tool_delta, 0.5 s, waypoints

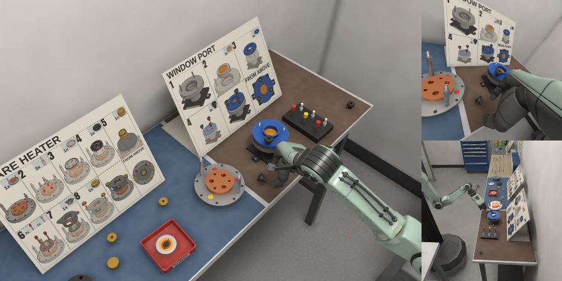R 184 945 674, -21 98 1, 5 0 100, 23, tips 19 27 148, 20 86 150, 8 53 89, -13 49 80. Camera 1899, 0 76 65, 100 0 0

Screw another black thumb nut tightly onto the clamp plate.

R504504508508481433501t500500500i500501500m500499499r500500500
